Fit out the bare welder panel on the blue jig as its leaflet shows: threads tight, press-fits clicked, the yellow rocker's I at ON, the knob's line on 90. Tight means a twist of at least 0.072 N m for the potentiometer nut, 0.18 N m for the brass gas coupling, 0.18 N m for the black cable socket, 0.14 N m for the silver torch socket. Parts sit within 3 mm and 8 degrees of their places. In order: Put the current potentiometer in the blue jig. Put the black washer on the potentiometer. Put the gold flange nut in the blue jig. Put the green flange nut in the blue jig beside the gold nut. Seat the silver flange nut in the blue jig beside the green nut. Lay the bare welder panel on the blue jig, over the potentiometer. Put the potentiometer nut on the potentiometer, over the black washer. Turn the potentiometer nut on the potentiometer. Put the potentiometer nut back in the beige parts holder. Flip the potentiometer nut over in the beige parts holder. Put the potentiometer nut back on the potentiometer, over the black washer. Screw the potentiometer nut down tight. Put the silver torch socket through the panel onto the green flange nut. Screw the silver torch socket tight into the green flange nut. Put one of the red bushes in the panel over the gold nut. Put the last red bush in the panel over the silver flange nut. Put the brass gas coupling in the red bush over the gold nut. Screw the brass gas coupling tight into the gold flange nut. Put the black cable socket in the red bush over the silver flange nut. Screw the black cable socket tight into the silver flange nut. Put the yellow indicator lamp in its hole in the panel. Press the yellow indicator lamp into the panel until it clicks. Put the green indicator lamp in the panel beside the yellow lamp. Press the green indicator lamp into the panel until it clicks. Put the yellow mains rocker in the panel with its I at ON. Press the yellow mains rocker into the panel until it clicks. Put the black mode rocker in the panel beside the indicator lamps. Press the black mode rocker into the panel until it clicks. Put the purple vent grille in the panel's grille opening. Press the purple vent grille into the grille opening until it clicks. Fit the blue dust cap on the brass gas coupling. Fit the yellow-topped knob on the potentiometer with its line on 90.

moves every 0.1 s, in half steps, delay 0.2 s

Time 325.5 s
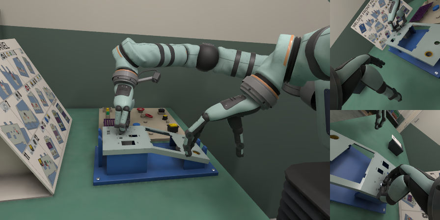C517 R479561391500600500493500400005t515525591i515549592m505536562e537517458 L527551352496600500600504506081t513510603i517412605m503412605e567494281

R501498504500598500500i501496499m500500498
R503498504498606502500t500505498i501495498m500500498
R504498501498604502500t500506499i501494498m500500498
R504498501498604500500
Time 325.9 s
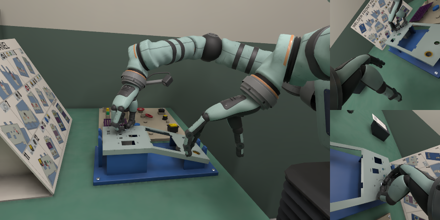C517 R479561391500600501443501418004t515526590i515549591m505537559e541509463 L527551352496600500600504506081t513510603i517412605m503412605e567494281

R504498501500606500500t500507498i501493497m500500498e504434428
R504500501500608500500i502492496m500500498
R504500501500610502500
R504500501502610502500t501508497i502490495m500500498e499474384
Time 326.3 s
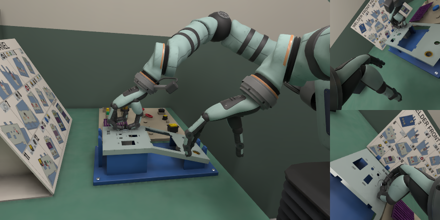C517 R480561392501600500404501474004t515527590i515550592m505537557e544492456 L527551352496600500600504506081t513510603i517412605m503412605e567494281

R504498499502596502500
R504498499502554502500
R502498500502518502500t501509496i501490494m500501498
hold
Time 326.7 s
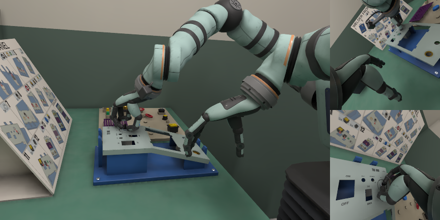C517 R480561392500600499416500554004t515527590i516549592m506537555e544485434 L527551352496600500600504506081t513510603i517412605m503412605e567494281

hold
R502498500500498500500t500506498i500493497
R502498500500488500500t500501499i500498499m500500501
R500500500500452500500t500499500i500501500
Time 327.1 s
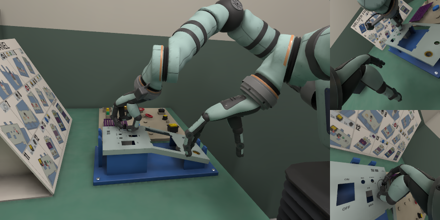C517 R480561392500600500417500556004t515527590i517549592m506538553e544485432 L527551352496600500600504506081t513510603i517412605m503412605e567494281

R500500500500412500500t500498500i500502500
R500498500500394500500t500497500i500503500
R502498500500390500500t500496500i500503500
R500498500500392500500i500503500
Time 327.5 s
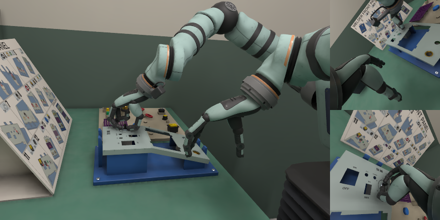C517 R480561392500600500401500514006t515526590i516551592m505538554e544486442 L527551352496600500600504506081t513510603i517412605m503412605e567494281

R500498500498394500500t500500501i500503501
R500498500498396500500
R500498500498396500500t500501500i500502501
R502500500498394498500
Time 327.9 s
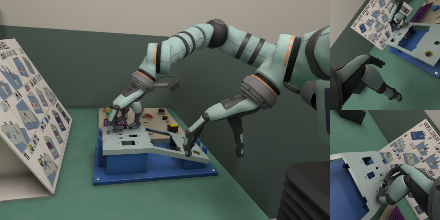C517 R479561391500600501422501438010t515523590i516554592m505538554e543497461 L527551352496600500600504506081t513510603i517412605m503412605e567494281

R504500497498394498500
R504500497498426500500i500500501
R504500497498470500500
Ri500500501
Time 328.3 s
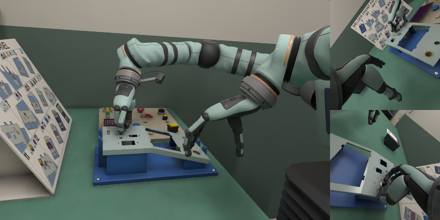C517 R479561391500600500486500401010t515524590i516555592m505538554e538514460 L527551352496600500600504506081t513510603i517412605m503412605e567494281

hold
Rt500501501i499499500m500499507
Rt500504501i499494500m500499508
hold
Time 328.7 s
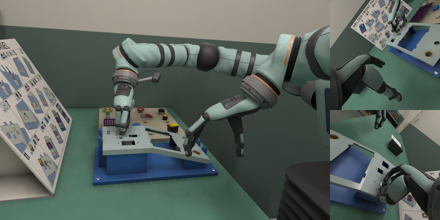C517 R479561391500600500493500400009t515524590i516554592m505538554e537516458 L527551352496600500600504506081t513510603i517412605m503412605e567494281

Rt500499500i500495500
Ri500497500
Rt500502498i500497498
R502498502500504500500t500505498i500497498m500500498
